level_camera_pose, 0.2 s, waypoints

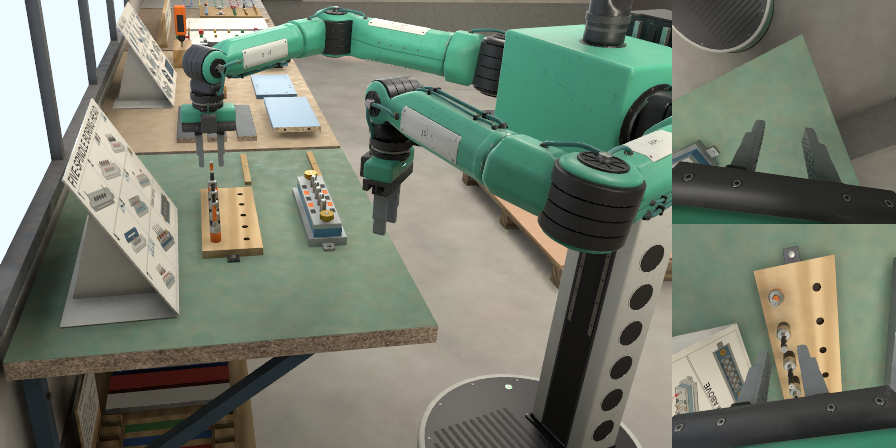R -250 548 1356, 1 100 0, 98 -1 18, 30. L 101 507 1009, 0 100 -1, -42 -1 -91, 42. Base. Camera 675, 2 46 89, 100 -4 0
R437637589501600500598499518030 L525627502500600499458499409042 B500500500

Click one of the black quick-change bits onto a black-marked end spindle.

R437640589
